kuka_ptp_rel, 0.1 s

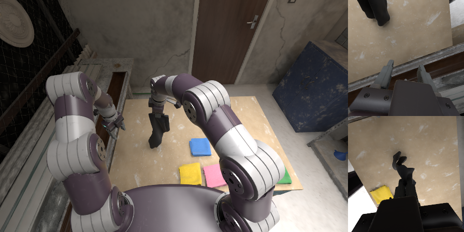R joints -31 26 35 63 3 46 -57, 496 82 1155, 14 12 -98, 99 -8 13, 7. L joints 16 39 17 92 0 36 -135, 450 304 1054, -8 -2 -100, -87 49 6, 60. Torso joints 883. Base. Head 0 52. Camera 19 2 1752, 62 0 -79, 0 -100 0

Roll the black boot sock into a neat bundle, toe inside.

R: PTP_REL {A1 0.00, A2 -0.09, A3 0.12, A4 -0.12, A5 0.00, A6 0.09, A7 0.00}
R: GRIP(6.9)
L: PTP_REL {A1 0.00, A2 -0.06, A3 -0.13, A4 0.13, A5 0.00, A6 0.07, A7 0.00}
SET_torso({t1 8.8})
